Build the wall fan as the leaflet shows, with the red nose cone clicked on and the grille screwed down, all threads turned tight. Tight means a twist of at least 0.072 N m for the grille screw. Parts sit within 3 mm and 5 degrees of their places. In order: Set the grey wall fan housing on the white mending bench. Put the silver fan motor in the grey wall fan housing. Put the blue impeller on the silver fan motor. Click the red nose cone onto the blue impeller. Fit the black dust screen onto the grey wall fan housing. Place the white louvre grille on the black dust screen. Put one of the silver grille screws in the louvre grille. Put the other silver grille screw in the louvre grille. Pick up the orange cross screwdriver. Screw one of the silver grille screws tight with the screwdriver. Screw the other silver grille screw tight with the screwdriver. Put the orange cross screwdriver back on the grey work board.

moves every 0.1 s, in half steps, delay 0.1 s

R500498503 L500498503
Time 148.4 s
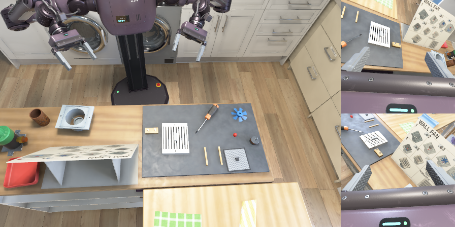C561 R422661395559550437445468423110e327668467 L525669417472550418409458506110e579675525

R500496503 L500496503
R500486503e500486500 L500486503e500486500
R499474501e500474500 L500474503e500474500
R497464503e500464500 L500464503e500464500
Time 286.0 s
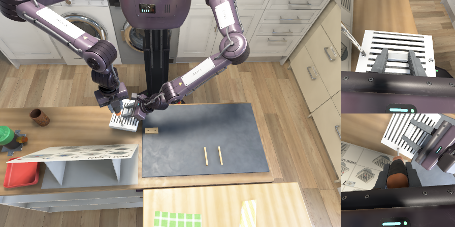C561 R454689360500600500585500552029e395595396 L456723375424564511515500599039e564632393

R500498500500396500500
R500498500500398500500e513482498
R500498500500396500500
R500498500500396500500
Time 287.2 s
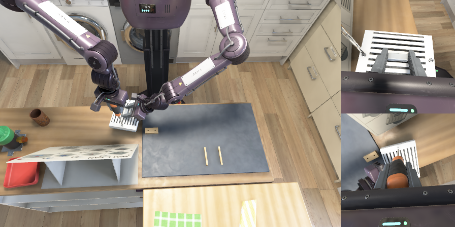C561 R454689358500600500401500511029e399587396 L456723375424564511515500599039e565632393

R503498503500396500500
R503498503500396500500e504506496
R503498503500398500500
R502500504500396500500
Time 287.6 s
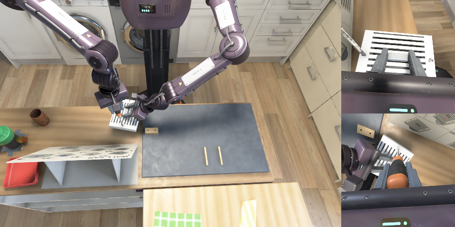C561 R455689359500600500423500436029e399587396 L456723375424564511515500599039e565632393

R502498504500396500500e503504497
R502498504500396500500
R502498504500398500500e501508496
R502500504500404500500
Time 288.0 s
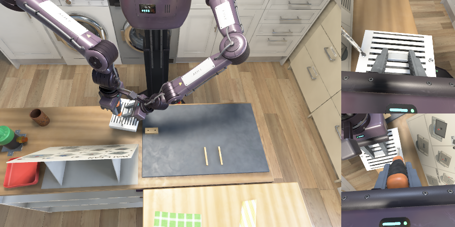C561 R455689359500600500482500402029e399587396 L456723375424564511515500599039e565632393

R500506503500440500500
R501510501500488500500
R501508501500542500500
R501502501500584500500
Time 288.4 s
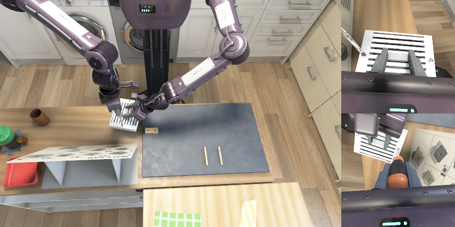C561 R455690359500600500521500402029e399588396 L456723375424564511515500599039e564632393

R500502500500600500500
R500502500500604500500
R499502501500606500500e497514497
R499502501499606499500
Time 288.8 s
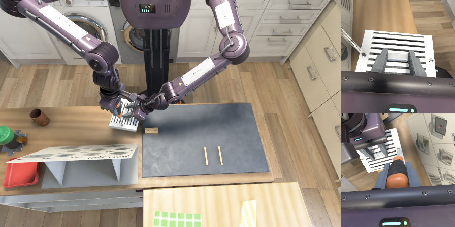C561 R455690359500600500449500414029e398592395 L456723375424564511515500599039e565632393

R499502501500604500500e498516496
R499502501500604500500
R497502503500606500500
R497502503500606500500e497518497
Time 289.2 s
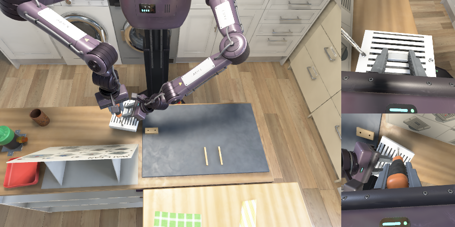C561 R455690358500600500403500477029e396596395 L456723375424564511515500599039e564632393

R497502503500604500500e504498498
R499502504500604500500
R499502504500604500500e503506497
R499502504500604500500e506496497
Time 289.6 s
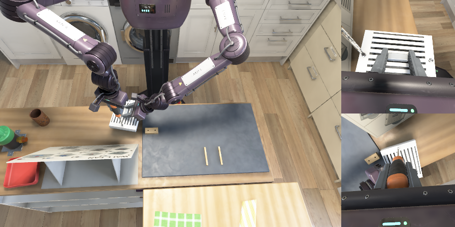C561 R454690359500600499411500545029e395596396 L456723375424564511515500599039e564632393

R499502504500606500500e506498497
R499502504501604501500
R500502506501604501500e507500496
R500502506500604500500e504494498
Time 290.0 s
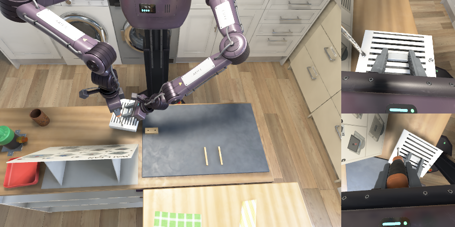C561 R454690359500600500470500595029e395597396 L456723375424564511515500599039e564632393

R500502506500604500500
R502502504500604500500e507500496
R502502504501604499500e506498497
R502502504501604499500
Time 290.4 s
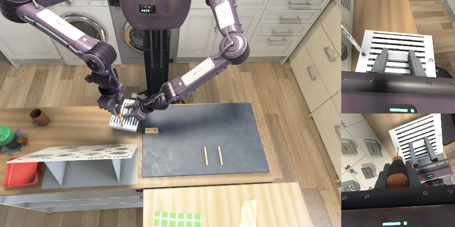C561 R454690359500600499547501588029e395596396 L456723375424564511515500599039e564632393

R503502503500604500500e507498496
R503502503500596500500
R503502503500558500500e507500496
R502502504500520500500
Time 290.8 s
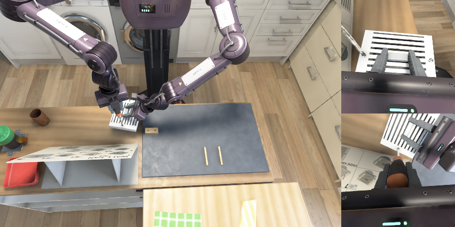C561 R454690359500600500595500530029e395596396 L456723375424564511515500599039e564632393

hold
R500502503
hold
R500496503
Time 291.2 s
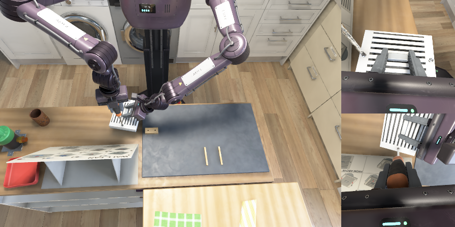C561 R454690360500600499598500521029e395596396 L456723375424564511515500599039e564632393

R500490503500492500500
R500488503501456501500
R501494501501416501500
R500498500500398500500e508482500
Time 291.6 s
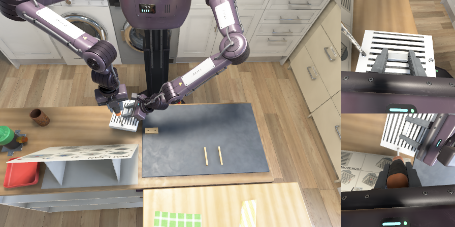C561 R454689360500600500590500543029e395594396 L456723375424564511515500599039e564632393

R500498500500396500500
R500498500500398500500
R500498500500398500500e511480500
R500498500499396501500
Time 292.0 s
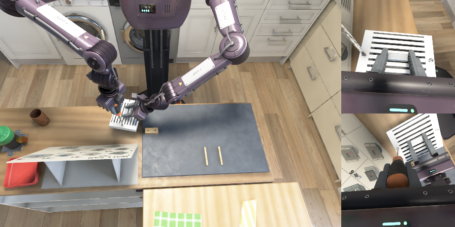C561 R454689359500600500532500595029e397590396 L456723375424564511515500599039e565632393

R500498500499396501500
R500498500500396500500
R500498500500396500500e506498497
R503498500500398500500
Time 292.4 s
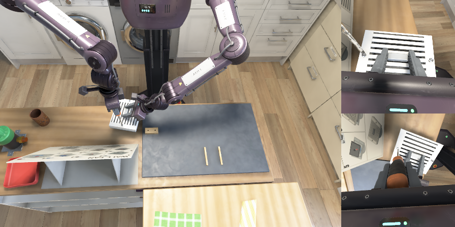C561 R454689359500600500463500593029e398587397 L456723375424564511515500599039e565632393

R503498500500398500500e504504496
R503498500500396500500
R501498501500398500500e503504497
R504498501500396500500
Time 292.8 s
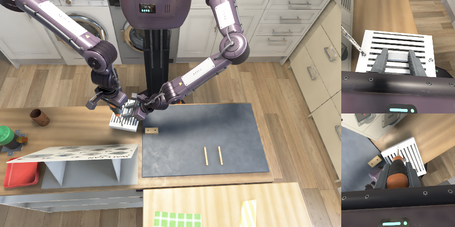C561 R454689358500600500405500530029e399587396 L456723375424564511515500599039e564632393

R503500503500396500500
R503498503500396500500e501508496
R503498503500396500500
R503500503500398500500
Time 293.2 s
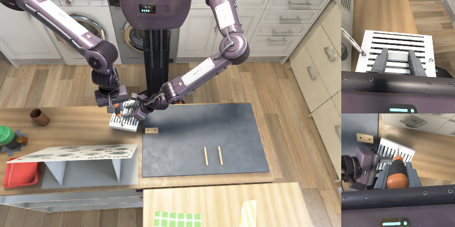C561 R455689359500600500412500452029e399587396 L456723375424564511515500599039e565632393

R503498503500398500500e503502497
R502498504500396500500
R502498504500396500500e503502497
R502498504500396500500
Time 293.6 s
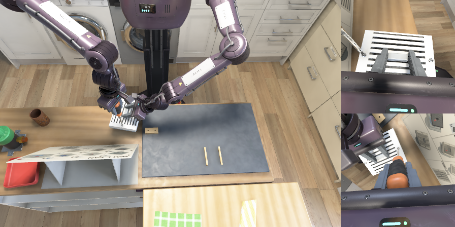C561 R455689359500600500463500407029e399587396 L456723375424564511515500599039e564632393

R500500506500404500500
R500504503500440500500
R501510501500488500500
R501508501500542500500
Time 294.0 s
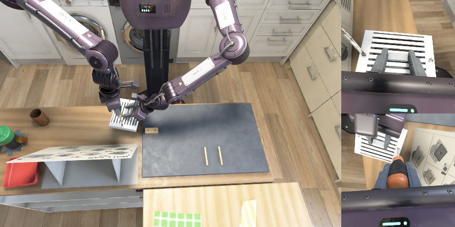C561 R455690359500600500527500404029e400586396 L456723375424564511515500599039e564632393

R501504501500584500500
R500502500500602500500
R500502500500604500500
R499502501500604500500
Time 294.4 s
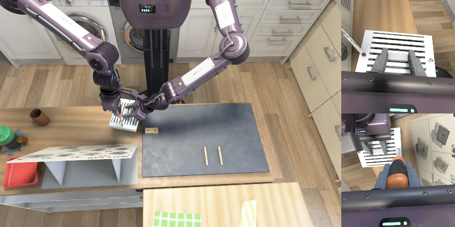C561 R455690359500600500476500403029e399589395 L456723375424564511515500599039e564632393

R499502501499606499500e496514499
R499502501499606499500
R499502501500606500500
R499502501500606500500e494518497
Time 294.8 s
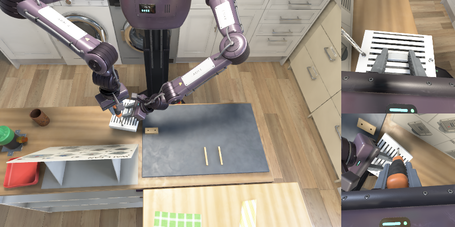C561 R455690358500600500409500458029e396594395 L456723375424564511515500599039e565632393

R497502503500606500500
R497502503500606500500e496512499
R497502503500606500500e504498498
R499502504500606500500
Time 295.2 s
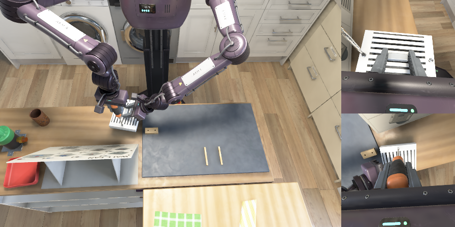C561 R454690358500600500406500535029e395596396 L456723375424564511515500599039e565632393

R499502504500606500500e503506497
R499502504500604500500e506494497
R500502506500604500500
R500502506500606500500e504508496
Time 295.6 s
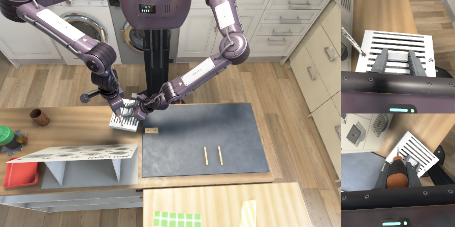C561 R454690359500600499451501587029e395595396 L456723375424564511515500599039e564632393

R500502506501604499500e504498498
R502502504501604499500
R502502504501606501500e505506494
R502502504500606500500e510494495
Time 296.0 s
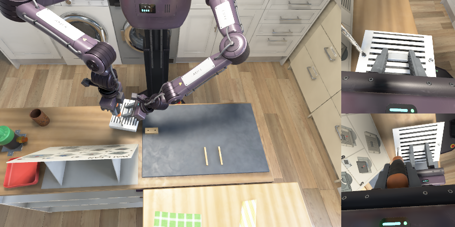C561 R454690359500600499538501593029e395596396 L456723375424564511515500599039e564632393

R502502504500604500500
R502502504500604500500e500510497
R502502504501598499500
R502502504501562499500
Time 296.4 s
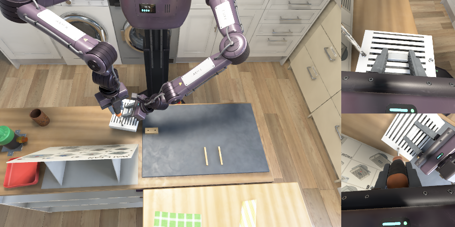C561 R454690359500600500592500539029e395597396 L456723375424564511515500599039e564632393

R502502504500522500500
hold
hold
R500496503e508494497
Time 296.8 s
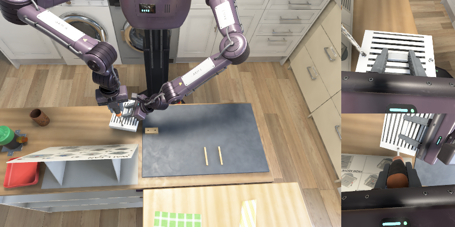C561 R454690360500600499598500521029e394598396 L456723375424564511515500599039e564632393

R500490503501494499500e507478501
R500490503501456501500e511472500
R500492503501416501500e513476498
R500496500500400500500e511480500
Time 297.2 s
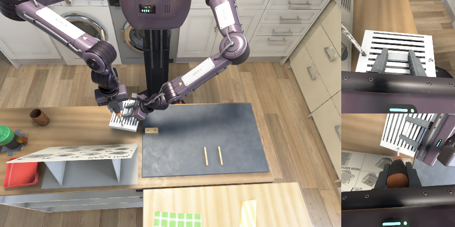C561 R454689360500600500590500544029e396593396 L456723375424564511515500599039e564632393

R499498499500398500500
R500498500499396501500
R500498500500396500500
R500498500500398500500
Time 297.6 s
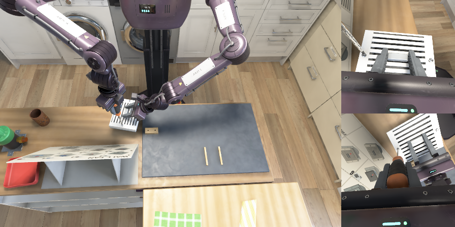C561 R454689359500600500532500595029e397590396 L456723375424564511515500599039e565632393

R500498500500396500500
R503498500500396500500
R500500500500396500500
R501498499499396499500e503504497
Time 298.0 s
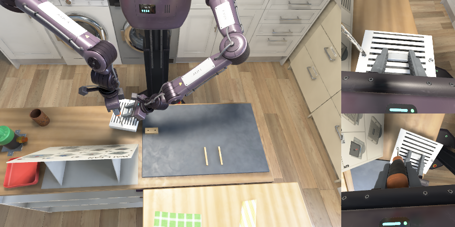C561 R454689359500600500464500593029e398588396 L456723375424564511515500599039e565632393

R503498500499398499500
R501498501500396500500
R503498503499396501500e505504494
R504498501499396501500
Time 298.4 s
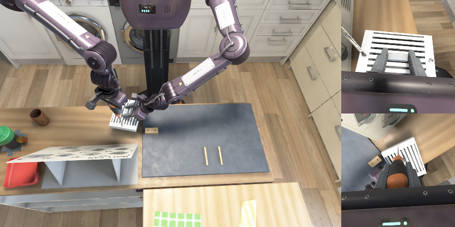C561 R454689358500600500404500530029e399587396 L456723375424564511515500599039e564632393

R503500503500396500500e504504496
R503498503500398500500
R503498503500398500500
R503498503500396500500e504506496
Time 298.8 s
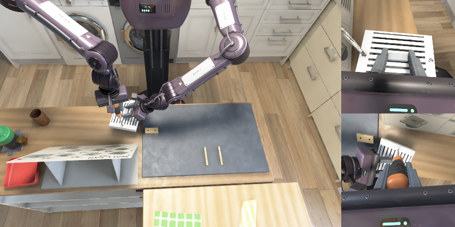C561 R455689359500600500408500462029e399587396 L456723375424564511515500599039e564632393

R503498503500396500500
R502500504500396500500e503506497
R502498504500396500500e503506497
R500498506500396500500
